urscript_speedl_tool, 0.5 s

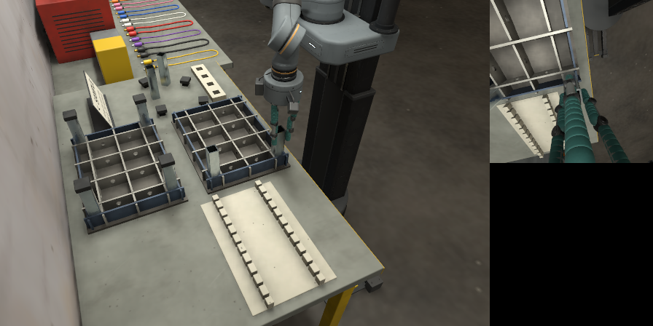R 100 667 803, 1 100 1, 57 -1 82, 35. Base. Camera 783, 0 70 72, 100 0 0

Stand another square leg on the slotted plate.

speedl(in_tool([0.000, -0.001, 0.004, 0.00, 0.00, 0.00]), a=5)
rq_move(158)
set_base([0.000, 0.000, 0.000])
